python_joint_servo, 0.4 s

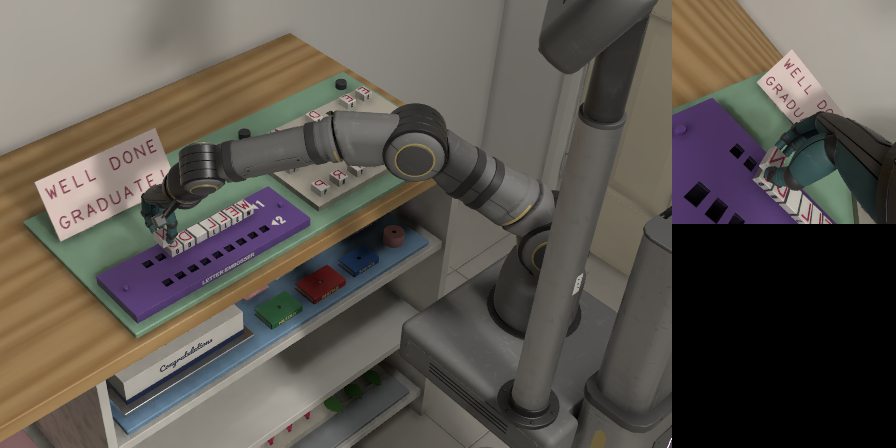R joints -43 48 2 61 -36 47 61, 538 383 75, 0 0 -100, 100 4 0, 24, tips 12 21 104, 18 57 105, 3 58 105. Torso joints 523. Base. Camera -519 987 1146, 55 -51 -66, -66 -75 3
arm.servo_j([-0.754, 0.840, 0.038, 1.067, -0.626, 0.827, 1.072])
arm.gripper.move(0.024)
arm.move_thumb(0.012, 0.021, 0.104)
arm.move_index(0.018, 0.057, 0.105)
arm.move_middle(0.003, 0.058, 0.105)
torso.move(0.523)
base.move(0.000, 0.000, 0.000)

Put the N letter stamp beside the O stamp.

arm.servo_j([-0.781, 0.870, 0.036, 1.029, -0.629, 0.844, 1.091])
arm.gripper.move(0.009)
arm.move_thumb(0.013, 0.028, 0.103)
arm.move_index(0.018, 0.053, 0.105)
arm.move_middle(0.003, 0.055, 0.104)
